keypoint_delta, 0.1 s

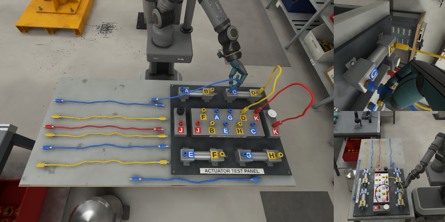R 333 566 413, -25 63 -73, 96 8 -26, 2, tips 12 29 104, 13 49 105, 5 38 52. Base. Camera 1482, 5 89 44, 100 -5 0

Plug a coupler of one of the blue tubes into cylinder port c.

R499502500503501498495501501t503523490i505475488m500500500 B500500500
